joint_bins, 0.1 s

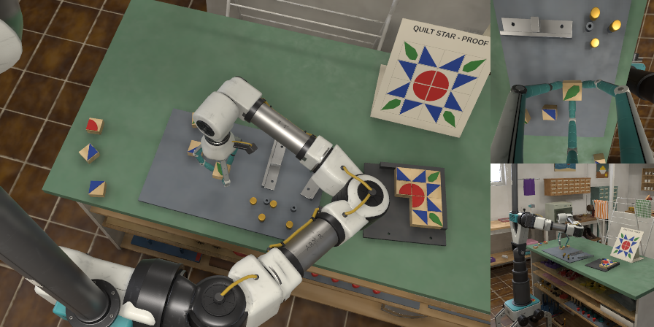R joints 76 39 -73 112 -101 100 98, 438 -85 73, 0 0 -100, -88 48 0, 41, tips 0 -28 199, 24 14 199, -21 12 199. Torso joints 327. Base. Camera -72 -283 1333, 39 10 -91, 25 -97 0

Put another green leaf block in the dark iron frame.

127 139 130 127 129 126 115 37 128 128 128 128 128 128 128 128 128 128 128 128 128
